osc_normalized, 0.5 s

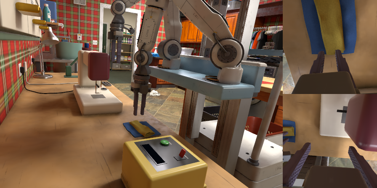R 560 -238 275, 0 0 -100, 0 -100 0, 80. L 503 -32 61, 0 0 -100, 100 0 0, 23. Camera 841 669 344, -43 -87 -24, -90 42 8

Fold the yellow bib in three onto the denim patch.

[0.000, 0.000, 0.000, 0.000, 0.000, 0.000, -1.00, -0.088, 0.091, 0.404, -0.002, -0.001, 0.000, -0.94]
